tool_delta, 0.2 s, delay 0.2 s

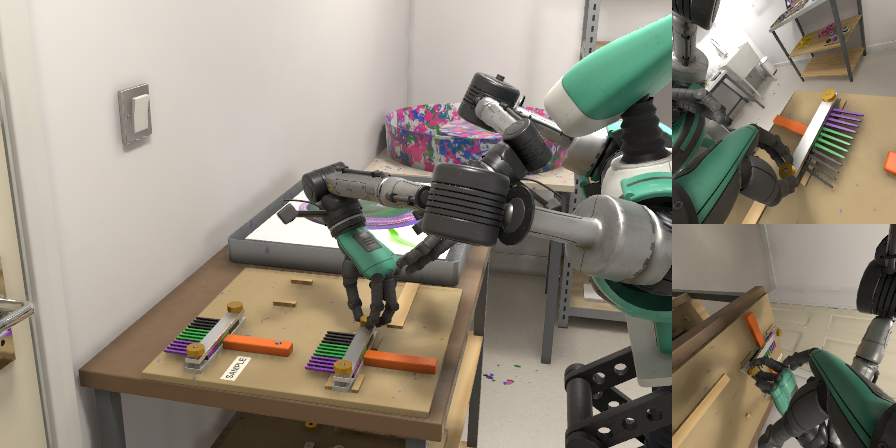R 129 418 1125, -66 65 38, -38 14 -91, 96, tips 15 -12 123, 23 106 124, 6 106 125, -10 40 66, -21 39 59. L 47 527 1102, 0 100 -1, -70 0 72, 17, tips 15 -30 124, 24 -60 125, 6 -63 125, -10 -43 56, -22 -42 51. Base. Camera 577, 0 32 95, 100 0 0

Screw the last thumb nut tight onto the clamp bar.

R560558466480510502500t500500500i500500500m500500500r500500500l500500500 L500500500500500500485t501484495i499507498m500507498r500501501l501500500 B500500500
